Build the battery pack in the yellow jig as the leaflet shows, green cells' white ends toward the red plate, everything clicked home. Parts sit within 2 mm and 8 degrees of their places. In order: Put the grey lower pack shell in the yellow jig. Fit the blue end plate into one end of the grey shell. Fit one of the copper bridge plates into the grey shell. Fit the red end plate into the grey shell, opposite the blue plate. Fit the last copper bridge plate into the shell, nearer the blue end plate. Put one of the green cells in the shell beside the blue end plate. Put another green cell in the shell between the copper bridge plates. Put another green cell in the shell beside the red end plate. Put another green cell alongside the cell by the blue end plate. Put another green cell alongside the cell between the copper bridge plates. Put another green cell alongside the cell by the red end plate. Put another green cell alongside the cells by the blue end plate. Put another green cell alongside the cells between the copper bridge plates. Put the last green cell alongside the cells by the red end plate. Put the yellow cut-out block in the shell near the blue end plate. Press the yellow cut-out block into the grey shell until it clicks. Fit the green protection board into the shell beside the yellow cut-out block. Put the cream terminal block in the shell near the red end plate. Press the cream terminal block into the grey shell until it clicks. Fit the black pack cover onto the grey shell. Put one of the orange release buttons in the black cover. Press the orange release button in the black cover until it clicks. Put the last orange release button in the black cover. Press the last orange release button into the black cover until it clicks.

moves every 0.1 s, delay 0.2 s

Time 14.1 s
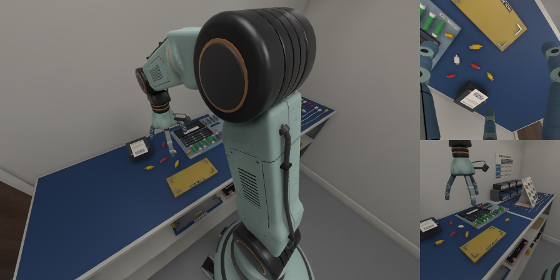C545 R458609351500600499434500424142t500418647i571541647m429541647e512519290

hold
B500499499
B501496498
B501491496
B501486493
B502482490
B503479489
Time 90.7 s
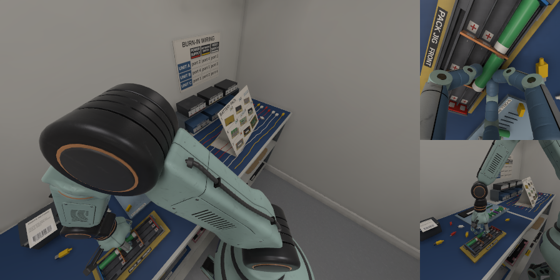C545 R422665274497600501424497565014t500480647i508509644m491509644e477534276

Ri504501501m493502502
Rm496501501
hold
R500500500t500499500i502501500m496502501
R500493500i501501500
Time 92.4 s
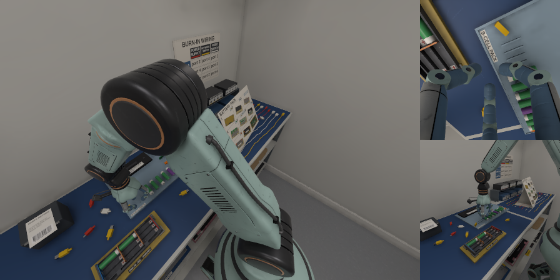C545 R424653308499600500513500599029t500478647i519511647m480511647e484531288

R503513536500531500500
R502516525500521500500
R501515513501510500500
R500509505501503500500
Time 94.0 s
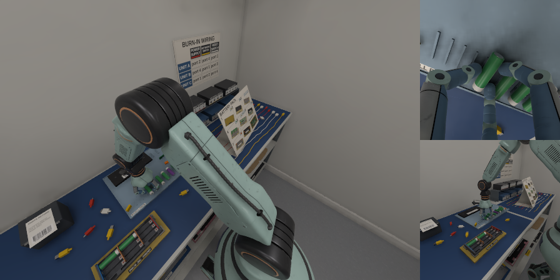C545 R425669327500600500564500577028t500478647i520511647m480511647e477542301

R500501500t500501500i495498500m506497500
Rt500500499i495497500m506496499
Ri495496500
Rt500508497i495496497m506495496
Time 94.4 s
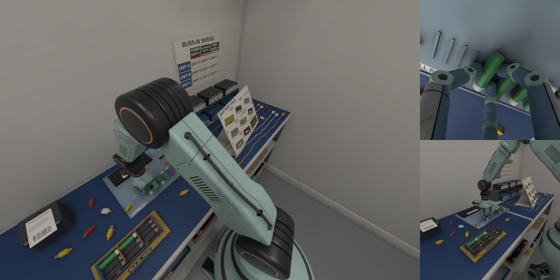C545 R425669327500600500564500577022t500479648i515510647m485510648e477542301

Rt500513495i490493493m510493493
Rt500516493i487491490m514490490
Ri489491492m512490492
Ri493492495m508491495
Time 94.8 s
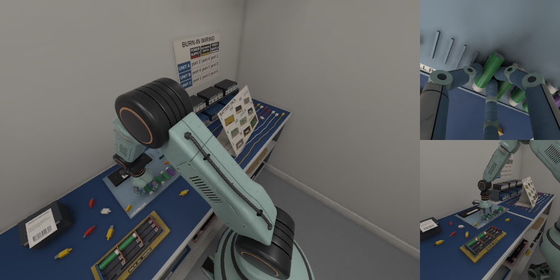C545 R425669327500600500564500577014t500480647i509509645m491509645e477542301

hold
hold
R499493500
R499485500
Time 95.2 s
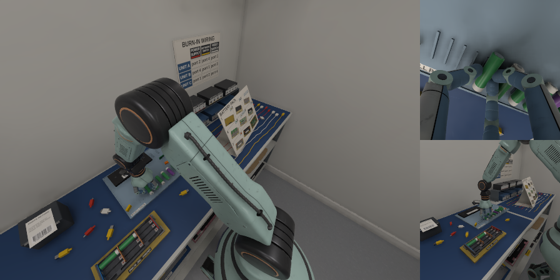C545 R425669327500600500564500577011t500480647i507508643m494508643e477542301

R500478499500498499500
R501476496500495499500
R502479489500487500500
R504485481500479500500
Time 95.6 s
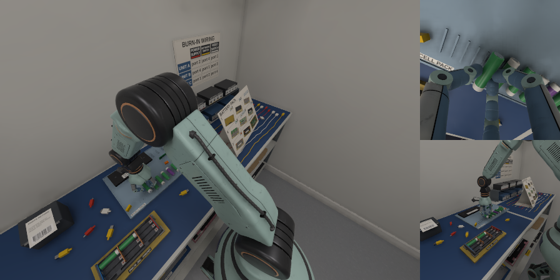C545 R425662326500600500562499578011t500480647i507508643m494508644e479539299

R505489475500471500500
R505492470500466500500
R505496469500465500500
R505498468500464500500
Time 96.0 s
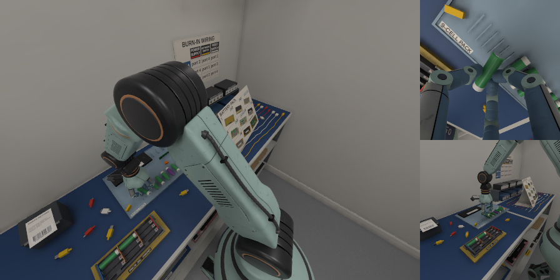C545 R427656317500600501530499595011t500480647i507508643m494508644e484533294

R506499468500463500500
R506500468500464500500
R506502468500464500500
R506504468500465500500
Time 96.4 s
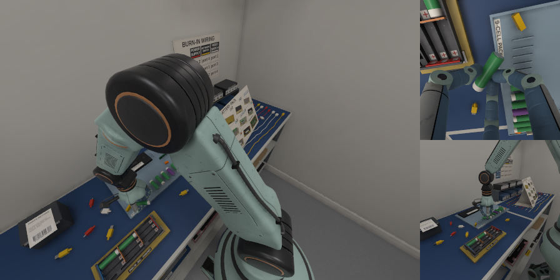C545 R430655304499600501476498597011t500480647i507508643m494508644e487529288

R505505472500469500500
R504508476500474500500
R503511484500484500500
R501512491500493500500
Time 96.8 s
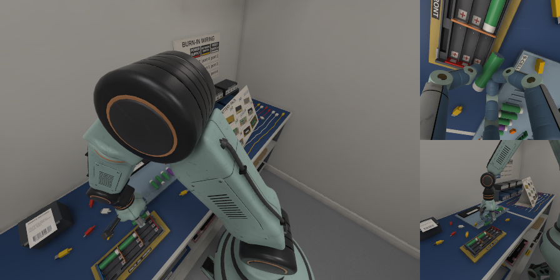C545 R432657291498600501432498573011t500480647i507508643m494508644e488527283

R501508497
hold
hold
hold
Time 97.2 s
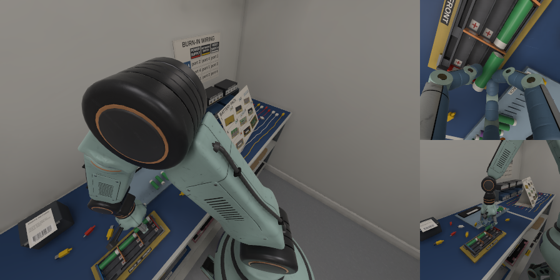C545 R433661287498600501425498566011t500480647i507508643m494508644e486529281

R500505500500501499500
R500510500500501498500t500515494m507492495
R499511500t500511495i497495497m503495497
R500508499t500504498i505499501m495499501
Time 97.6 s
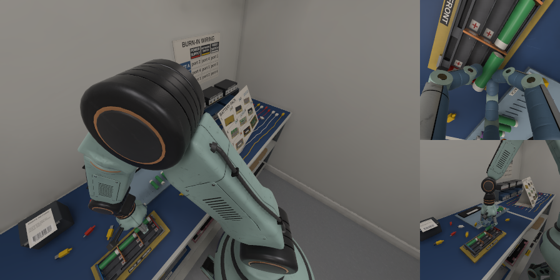C545 R433662287499600501425498566011t500480647i507508643m494508644e484529281

R501504499t500499499i510502503m489503503
R502500499i511502503m488503503
R501499499i510502503m490502503
hold
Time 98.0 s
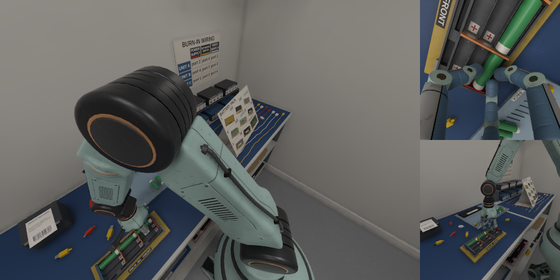C545 R433665287500600501425499566018t500480646i513509645m488509645e482531282

Ri505501502m497500501
Rm497500500
R500500500t500498500i505502501m496501500
R500493500
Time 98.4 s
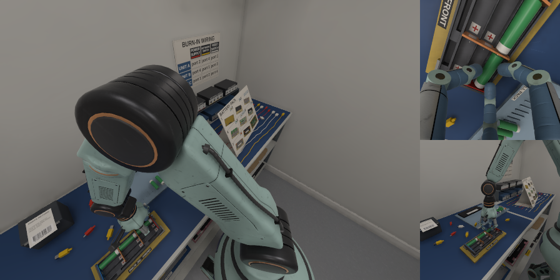C545 R433665287500600501425499566026t500479646i519510647m482510647e482531282

R500485501500499499500m500501500
R500480507500493499500i499500500
R498479515500486500500i497500499
R497483525500476500500
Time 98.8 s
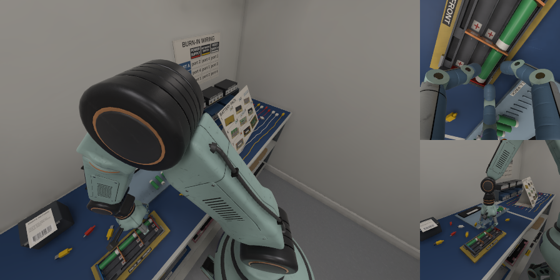C545 R433659288500600501422499563032t500477646i523512647m479512647e486528281

R497489533500468499500
R497494536500463499500
R497497538500461499500i499499500
R497499538501461499500
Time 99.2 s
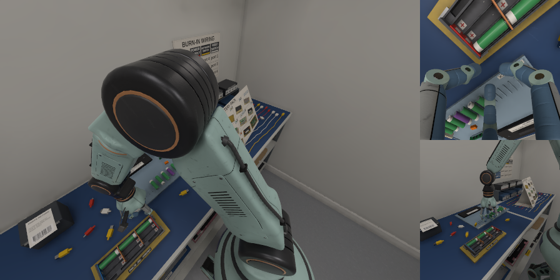C545 R432654299500600501405500530030t500477646i520512647m480512647e489527284

R496500538501461500500
R496503538500461500500
R497505537500461499500
R497509534501463499500
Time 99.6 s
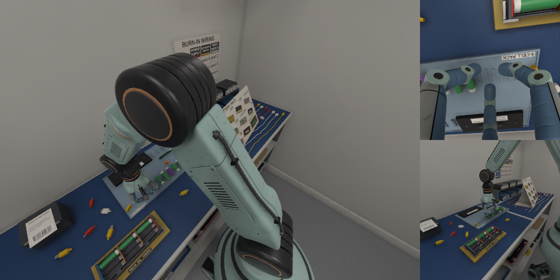C545 R430653315500600500404500472029t500477646i519511647m480512647e487530291

R497513530501467500500
R499515520501477500500
R500515511501488500500
R499510504
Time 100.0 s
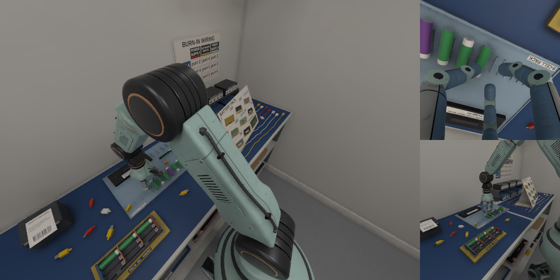C545 R429658329501600500431500428029t500477646i519511647m480512647e484535298

R500504501500499500500
R500500500
hold
R500501500
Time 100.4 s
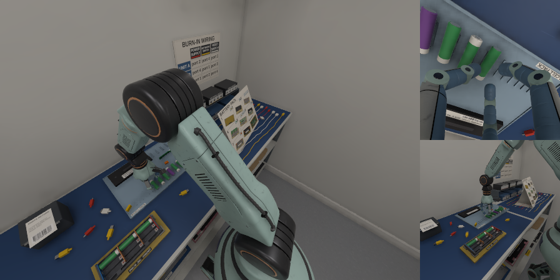C545 R429661331501600500436501423029t500477646i519511647m480512647e481538301

R500507500500500501500
R500514500
R500517500
R500516500
R500509500
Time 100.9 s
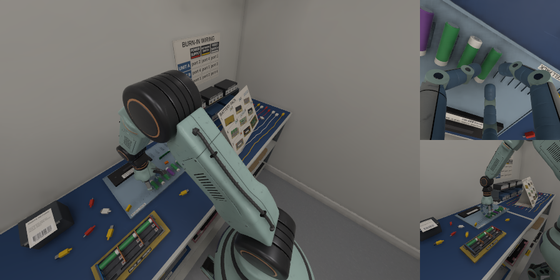C545 R429665331500600500436500423029t500477646i519511647m480512647e480539302

hold
R500500500t500500501
Rt500510501i496498500m509495500
hold
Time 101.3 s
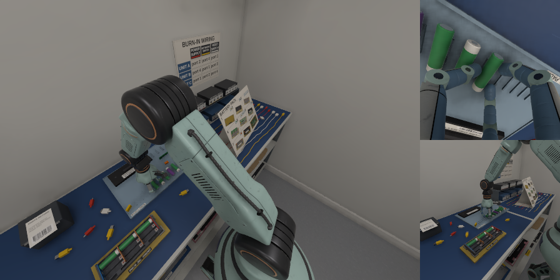C545 R429669331500600500436500423029t500478646i519511647m480512647e478541303

Rt500499500i496497500m505497500
Rt500498498i495496500m505496499
R499502500
Rt500505499i498498499m502497499
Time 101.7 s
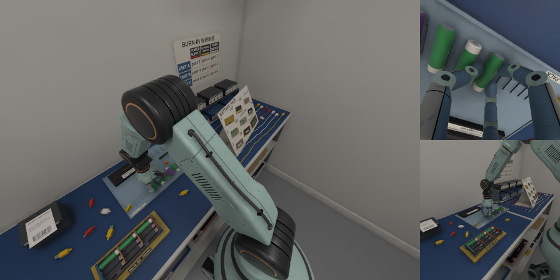C545 R429669331500600500436500423022t500480649i517511647m485510648e478541303

Rt500510497i494496496m507494496
Rt500514495i489492492m512491492
Rt500515493i486490491m515489490
Rt500515493i490490493m511489492
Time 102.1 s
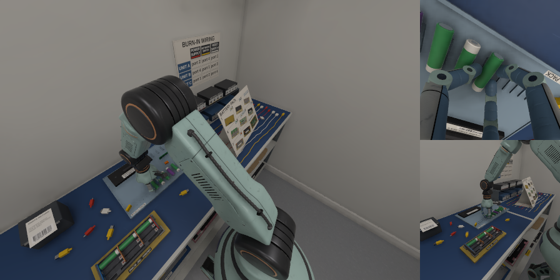C545 R429669331500600500436500423019t500479647i513510647m488509647e478541303

Ri492492495
hold
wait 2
R500492500
R500484499
